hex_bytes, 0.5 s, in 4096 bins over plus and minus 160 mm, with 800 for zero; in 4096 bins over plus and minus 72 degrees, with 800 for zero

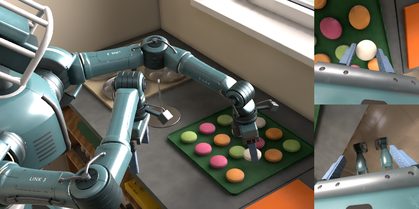R -118 830 1025, 0 100 0, -19 0 -98, 110. L 200 1000 1208, 17 98 -2, 1 -2 -100, 52. Base. Camera 1824, -5 55 83, 100 9 0

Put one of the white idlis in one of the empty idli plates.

80080080080080080000054140C4DD8378046FA8A8800800800
